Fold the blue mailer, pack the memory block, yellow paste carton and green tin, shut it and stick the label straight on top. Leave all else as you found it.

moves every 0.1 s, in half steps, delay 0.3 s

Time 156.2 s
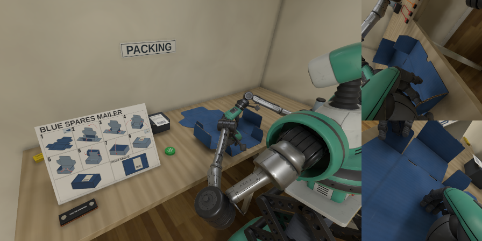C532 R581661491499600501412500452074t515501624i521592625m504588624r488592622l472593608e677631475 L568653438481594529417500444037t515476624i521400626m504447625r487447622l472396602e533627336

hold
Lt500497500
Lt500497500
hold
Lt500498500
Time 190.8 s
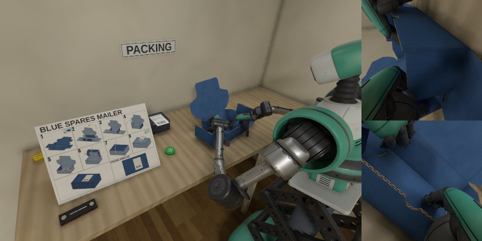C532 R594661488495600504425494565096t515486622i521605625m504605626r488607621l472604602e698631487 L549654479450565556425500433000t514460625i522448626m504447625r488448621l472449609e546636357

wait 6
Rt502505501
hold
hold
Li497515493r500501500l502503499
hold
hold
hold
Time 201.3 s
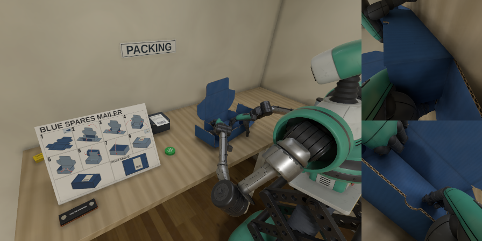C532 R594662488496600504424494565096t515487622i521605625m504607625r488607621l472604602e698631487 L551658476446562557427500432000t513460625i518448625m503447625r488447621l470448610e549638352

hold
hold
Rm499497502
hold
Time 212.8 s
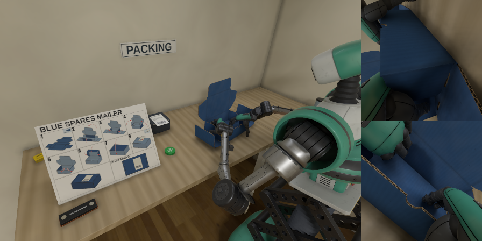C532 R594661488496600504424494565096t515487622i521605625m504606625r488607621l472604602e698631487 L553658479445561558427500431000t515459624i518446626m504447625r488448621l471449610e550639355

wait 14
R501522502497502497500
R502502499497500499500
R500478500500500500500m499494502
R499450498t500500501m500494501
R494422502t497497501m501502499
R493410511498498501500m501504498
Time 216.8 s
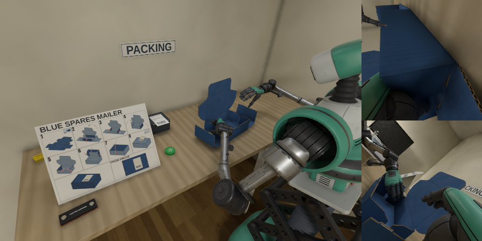C532 R611633524436573474447434447096t515488623i521605625m504606626r488607621l472604602e707624489 L553658479445561557427500431000t515459624i518446626m504447625r488448621l471450610e550639355

R473548479495494506500
R473510479495498504500
R479484486497500503500
R487470493497500503500e508496504
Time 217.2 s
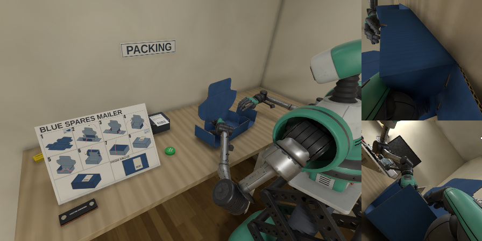C532 R607649520433565464463429440096t515488623i521605625m504606626r488607621l472604602e694629489 L553658479445561557427500431000t515459624i518446626m504447625r488448621l471450610e550639355

R486460494
R479454488498498501500
R471458480t499503501
R467464475
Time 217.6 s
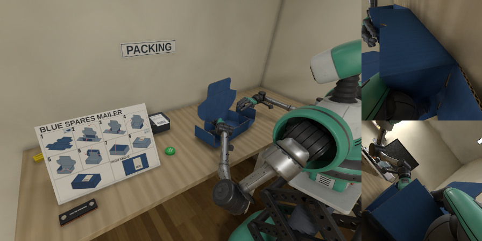C532 R604644517432562462465426442096t516486622i521605625m504606626r488607621l472604602e693630488 L553658479445561558427500431000t515459624i518446626m504448625r488449621l472450609e550639355

R461476470
R459490469499502498500t499504501
R459504469501502497500
R465510473503502497500
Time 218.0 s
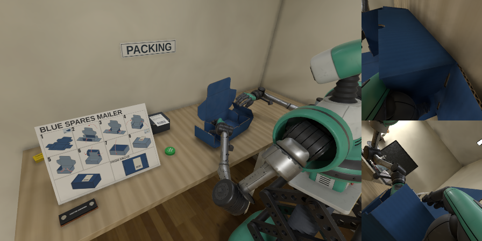C532 R598635512432562461466426442096t515486622i521605625m504606626r488607621l472604602e693630488 L553658479445561558427500431000t515459624i518446626m504448625r488449620l472450609e550639354

R476508484
Rt500503501
hold
Rt500507502
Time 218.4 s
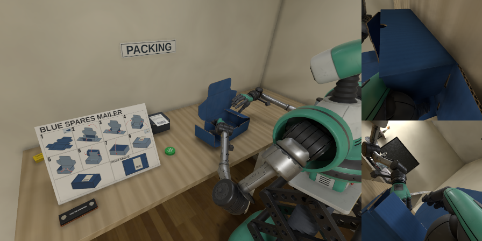C532 R591635505433565463463428441096t514486622i521605625m504606626r488607621l472604602e692632487 L553658479445561557427499431000t515459624i518446626m504448625r488449621l472450609e550640355

hold
Rt501508503
hold
Rt501509503
Rt501507502i500498501m500498500r500498500l500499501
R496508501501498502500t501504502i500492501m500493500r500492500l500495503
R499510503502498506500t501503501i500488501m500488500r500488500l500492504
R502510506502498508500i500488500m500489500r500488500l500492504
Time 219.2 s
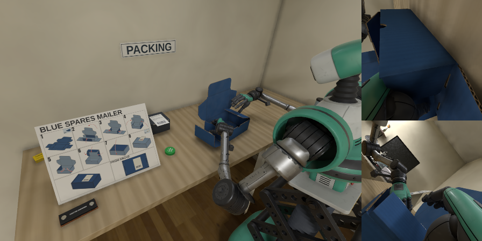C532 R591635505433565464463429441096t515486622i521605625m504606626r488607621l472604602e692632487 L553658479445561557427499431000t515459624i518446626m504448625r488449621l472450609e550640355

R502510506504500507500t500502501i500490500m500489500r500488500l500491504
R502512508504500507500i500490500m500488500r500488500l500492503e508500500
R504510507504500507500t500505502i500501500m500501500r500496500l500495502
R504508507504500507500t500510503i500501500m500503500
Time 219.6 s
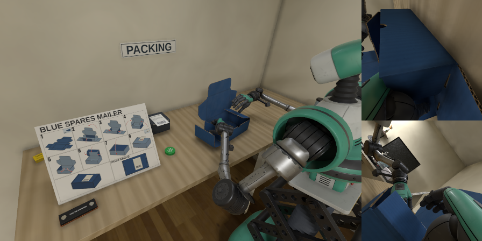C532 R592636505431563465466429438091t515487623i521591626m504594626r488594621l472596607e692632486 L553658479445561557427499431000t515459624i518446626m504448625r488449621l472450609e550640355

R502508508506500505500t500510503i500503500
R500510506509500501500t500510503i500498500m500499500r500499500l500498500
R497512503512504498500
R496512501513506496500
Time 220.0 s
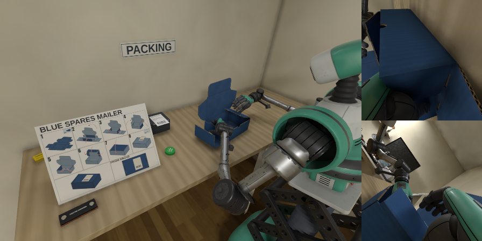C532 R593638506428561468469430436084t515491624i521588626m504592626r488588621l472590609e694633486 L553658479445561557427499431000t515459624i518446626m504448625r488449621l472450609e550640355

R495512504513506496500t499504501i500499500r500499500
R495514504515506495500i500499500r500499500
R495514504515506493500m500499500l500499500
R495512504515506493500
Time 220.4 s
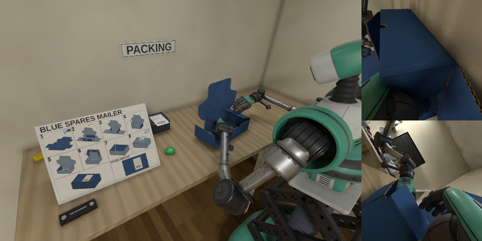C532 R593640507428565476466436431075t515498626i521586626m504591626r488586622l472588609e696633486 L553658479445561557427499431000t515459624i518446626m504448625r488449621l472450609e550640355

R495512504515506495500
R497510503510506497500i500499500r500499500
Rt500502500
Rt500503500i500498500m500499500
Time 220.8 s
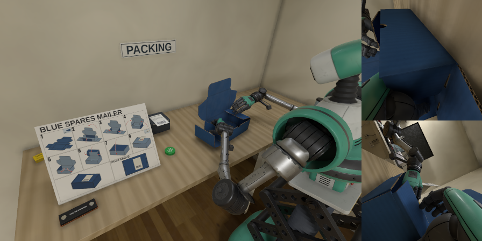C532 R593642508430570487461446425073t515500626i521586626m504590626r488586622l472587609e699632486 L553658479445561557427499431000t515459624i518446626m504448625r488449621l472450609e550640355

hold
Rt500501500r500499500l500499500
Rt500501500m500499500
R495504504r500498500
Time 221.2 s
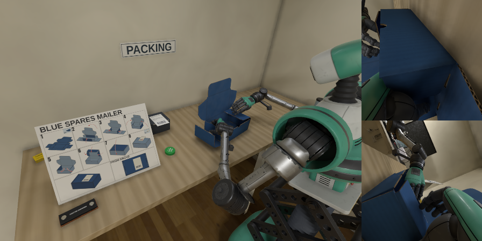C532 R593643508430571490459449425071t515501626i521585626m504589626r488585622l472587609e700632485 L553658479445561557427499431000t515459624i518446626m504448625r488449621l472450609e550640355

R493506504t500502500l500499500
Ri500498500m500499500
hold
Rt500502500
Rm500499500r500499500l500499500
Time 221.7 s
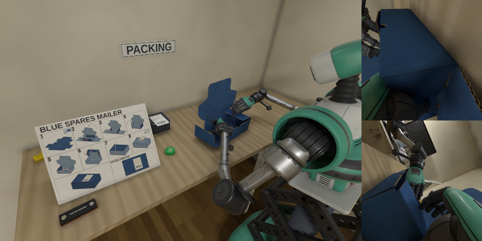C532 R592643508430571490459449425070t515501626i521585626m504588626r488583622l472585609e700632485 L553658479445561557427499431000t515459624i518446626m504448625r488449621l472450609e550640355

R497504503501500497500
R495510504508506493500t500503500i500498500
R492518502519512488500m500499500
R490522503524516484500r500499500
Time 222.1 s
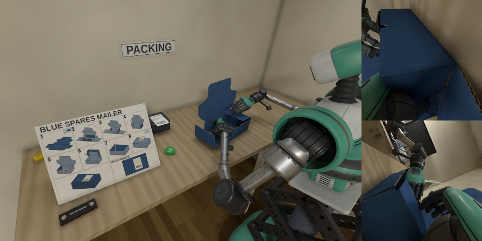C532 R592643508430571490459449425069t515502626i521584626m504587626r488583622l472584609e700632485 L553658479445561557427499431000t515459624i518446626m504448625r488449621l472450609e550640355

R490522503524518484500t500502500i500498500m500498500r500498500l500499500
R492522502523516487500
R492522502521514487500m500498499l500498500
R494522506520514490500t500502499i500498499m500498499r500498500
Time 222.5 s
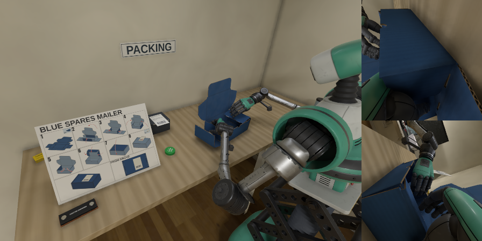C532 R592647509437577507448464423065t515504626i521582626m504587626r488582622l472584609e703631486 L553658479445561557427499431000t515459624i518446626m504448625r488449621l472450609e550640355

R497522509516512491500i500497500
R497526509514510491500l500499500
R495524512
R495504506500500500500 L495504506500500500500
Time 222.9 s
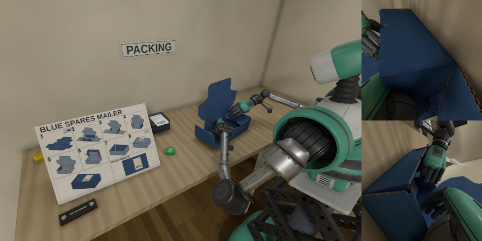C532 R591650509444579526437480425063t515506625i520585625m504584625r488580622l472582609e706628486 L553658479445561557427499431000t515459624i518446626m504447625r488449621l472450609e550640355

hold
R498506507499500498500
R501506504i501495500
hold
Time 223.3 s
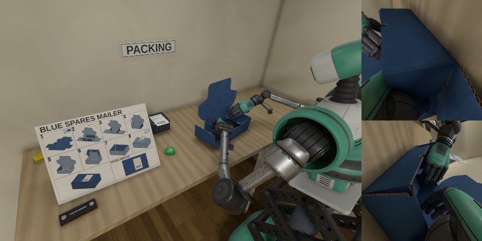C532 R591650509445578529436482426062t515507625i520585625m504584625r488579622l472581609e707628486 L552658479445563556428498431000t515459624i518446626m504447625r488448621l472450609e550639355

hold
R500518506505504494500 L501506502
R500528508508506491500
R501528510510506491500
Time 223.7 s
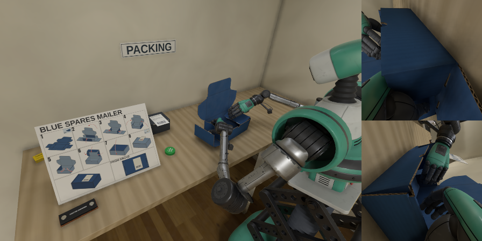C532 R590650510445578529435482426062t515507625i520584625m504584625r488579622l472581609e707628486 L552658479445562556427499431000t515459624i518446626m504447625r488448621l472449610e550639355

R502526514508506493500
R504510511506504498500t500501500i500492500m500498500
Rt500503501
Rt500504501i500492500
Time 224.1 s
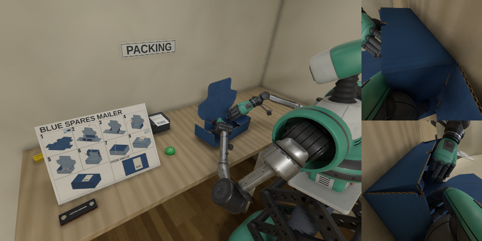C532 R590653510449579535432488427063t515507625i521586625m504585625r488579622l472581609e707628486 L552658479445562557427499431000t515459624i518446626m504447625r488448621l472449610e550639356

R501500502500500500500t500504501i500491500m501496501 L501500502500500500500
Rt500504500i500490500m501495500
Rt501505500i499489500
Rt501508499i499488499m500495499r500498500l500498500
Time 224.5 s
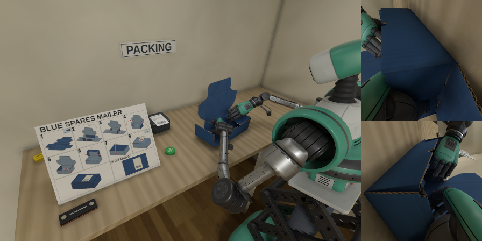C532 R590653511449578537432489428062t515509625i521586625m504586625r488579622l472581609e708628486 L552658479445562556427499431000t515459624i518446626m504447625r488448621l472449610e550639356

R501502502t501509500i499488499m500494500
Ri499487499
R501504504t501511500
R502508508501502497500t501512499i499487499m500494499
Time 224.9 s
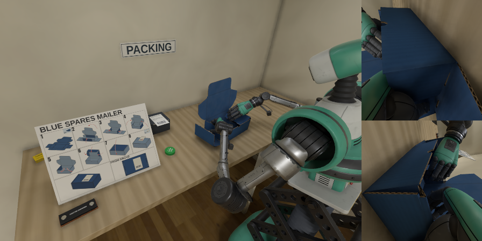C532 R590653511449578536432489427058t515510625i521584626m504584625r488578622l472580609e708628486 L552658480445562556427498431000t515459624i518446626m504447625r488448621l472449610e550639356

R505510511503504497500t501513499i499486499
R506510513504502499500
R506510513504500499500t502513499i499484498m500491499
R506508513502498499500t502514499i499483498
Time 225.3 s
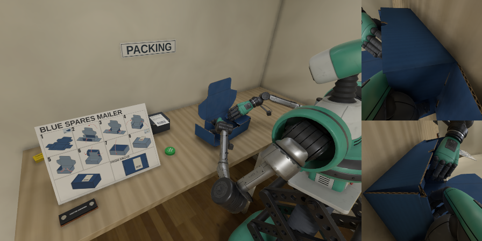C532 R590653511449578537432490427057t515512625i521584625m504584625r488577622l472579609e708628486 L552658480445562556427498431000t515459624i518446626m504447625r488448621l472449610e550639356

R505508511500498500500t502515498
R505508511500498500500t502517498i499482498m501490499
R508506512500496500500
R508506512500496500500t502518498i499481498 Li502515493m501506496r500503499l501503499
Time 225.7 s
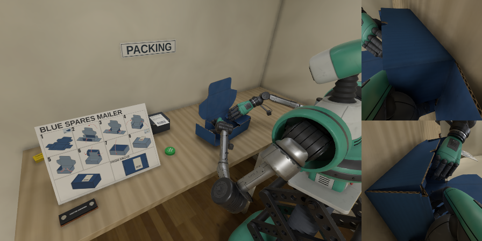C532 R591653512449577537433492426056t515513625i521584625m503584625r488577622l472579609e708627486 L552658480445562556427498431000t515459624i518447626m504447625r488447621l472448610e550639356

R507506510500496500500t502519497i499480497m501489498
Rt502521497
R504504507
Rt502523497i499478497m501488498
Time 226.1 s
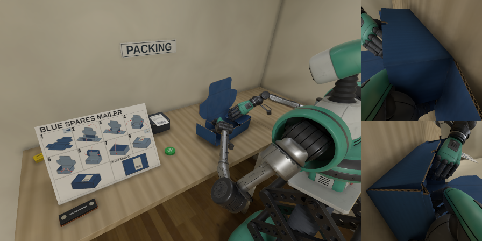C532 R592653513448577536435492425056t515513625i521584625m503584625r488577622l472579609e708627486 L553658480445562556428498431000t515459625i520447626m504447625r488447621l472448610e550640356

hold
R504500507494498500500t501516498i499485499m501492499
R504490505480492502500t500504500i500497500m500498500
R504478505466488506500t500499500i500501500m500501500r500501500l500501500 Li498513495m500505498r501504498
R504468501459486509500t500499500m500502500r500502500l500502500
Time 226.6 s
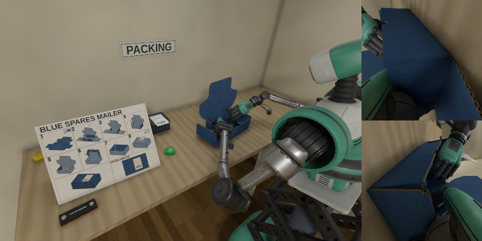C532 R592654513448577536435492424055t515514625i521584625m503584625r488577622l472579609e708627487 L553658480445562556428498431000t515460625i522447626m505447625r488447621l473448610e550640356

R504466499457486509500t500499500i500498500m500502500r500503500l500503500
R501468497459486509500t500498500i500499500m500503500r500503500l500503500 Li497516493m500505497
R499472498460486506500t500491500i500506500m500507500r500510500l500509500
R497472499460486506500t501485499i500513500m500511500r500516500l501511498
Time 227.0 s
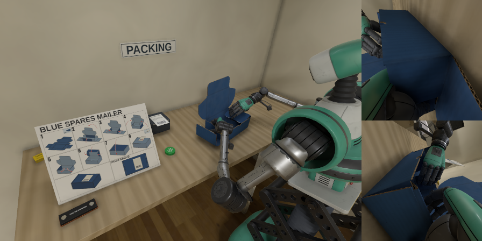C532 R593649513444582513442472424060t515511625i521587625m503585625r488578622l472580609e704628487 L552658480445562556428498431000t516459625i522446626m504447625r488447621l472449610e550640356

R497474499462488505500t501479498i500516500m501515500r500519500l501513496 Li501515494r500502499l502502499
R499478498468490506500t501477495i500515498m501514500r500516500l500514493
R499484496477494507500t501483494i500507499
R499490496485496507500r500507500
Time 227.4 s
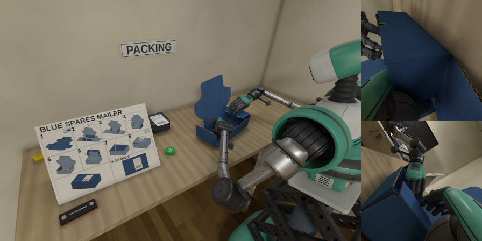C532 R593642512440578483451447431081t515499625i521596625m503594625r488591622l472591609e697629489 L552658480446562556427498431000t516459624i518446626m504447624r488448621l472450609e550639356

R499494498491498505500l499506497
R500494500495498506500t500501500
R499494498495498506500t500503501
R499494498495498506500t498507503
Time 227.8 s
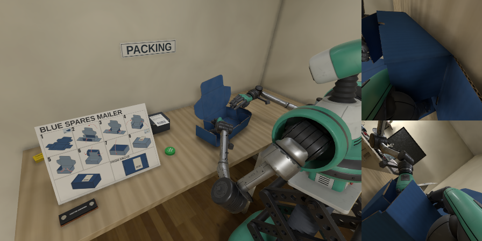C532 R593639510438572469457435437096t516479619i521606624m504606625r488605622l473600604e692630489 L552658480445562556427499431000t516459625i520446626m504447624r488448620l473450609e550639356

R499496498495498506500t500508503
R499496498494498506500t497509503
R499494498495498506500t499509503 Li500516493
R499496498497498503500t500508503 Lt501474488l499500500
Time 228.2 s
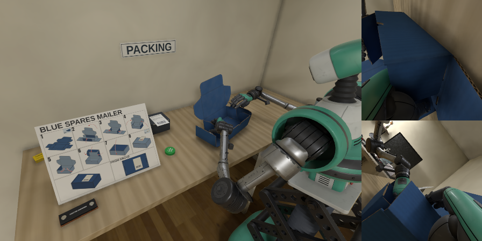C532 R593638510435568465461431439096t516481620i521605624m504606625r488607622l472604602e691630488 L552658480445562556427499431000t517458624i520446626m504447624r488448620l473450609e550639356

Rt503506502 Li499517493
Rt505506502 Li497519492m500504499
Rt504506501
Li499518492
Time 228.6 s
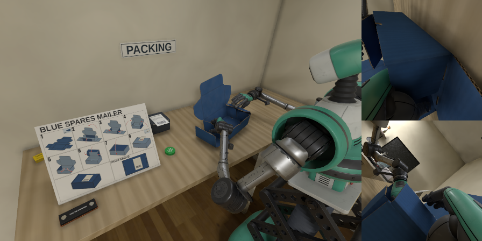C532 R593637510434565463463428441096t514488622i521605624m504606625r488607622l472604602e690631488 L552657480445562557427499431000t518458625i523446626m504447624r488449620l473451609e550639356

Rt502502500 Lt502475488i504514494m501505497r500502499
Li502516493
Lt498474488i495521491m501504498
R498500501 L500506500
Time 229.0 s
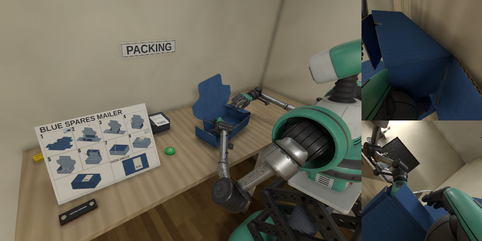C532 R593637510434565463463428441096t518492623i521605624m504606625r488607622l472604602e690631488 L552657480446562557427499431000t517458624i522445627m504447625r488449620l472450609e550639356

Lt499476488i498520492
Lt501475488i501517493
hold
Rt499502500
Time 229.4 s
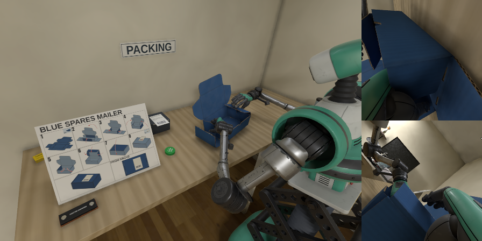C532 R593637510434565462463428441096t519490623i521605624m504606625r488607622l472604602e690631488 L552658480446562556427499431000t515458624i518445626m505446625r488449620l472450609e550639356

hold
hold
Rt499502501
Rt499502501
Rt498502501
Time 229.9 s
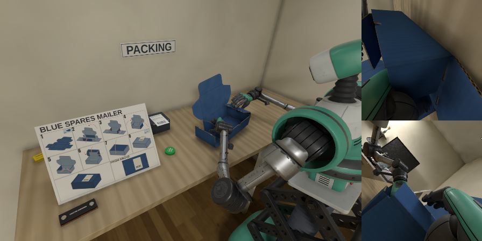C532 R593637510434565462463428441096t518491623i521605624m504606625r488607622l472604602e690631488 L552658480446562556427499431000t515458624i519445626m505446625r488449620l472450609e550639356

hold
hold
Rt498502500
hold
Rt498502500
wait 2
Rt498501500
